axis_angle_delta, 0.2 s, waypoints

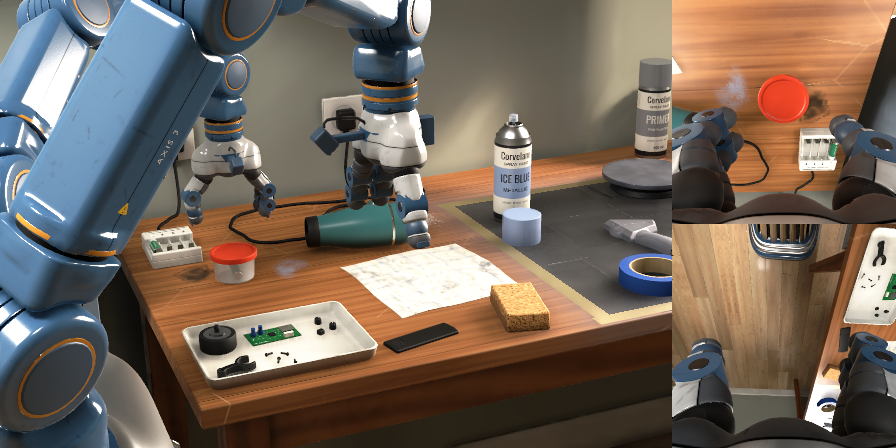R 447 20 295, 0 0 -100, 0 100 0, 115, tips 0 -72 116, 15 70 117, -15 70 117. L 404 590 121, 0 0 -100, -100 -2 0, 87, tips 0 56 116, 15 -54 117, -15 -54 117. Camera 5 -1050 712, 31 88 -35, 94 -34 -3

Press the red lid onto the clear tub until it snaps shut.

right position: 0.0 0.0 0.0
left position: 0.0 0.0 2.7; rotation: -0.74 0.67 -0.10 0.1; gripper: 9.0; thumb: 0.0 0.1 0.0; index: 0.0 -0.2 0.0; middle: 0.0 -0.2 0.0
